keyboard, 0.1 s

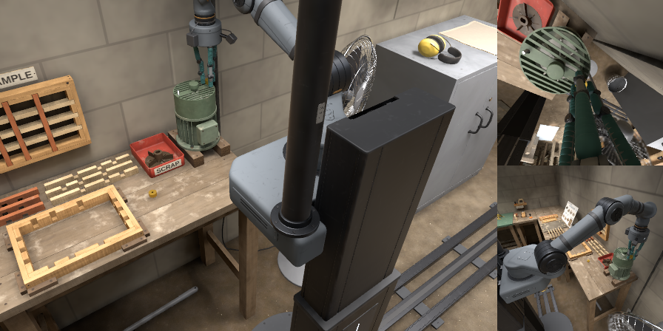R -129 657 1251, 0 100 1, -38 0 93, 24. Base. Camera 915, 1 64 77, 100 -1 0

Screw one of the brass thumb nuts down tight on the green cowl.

> e13 x5
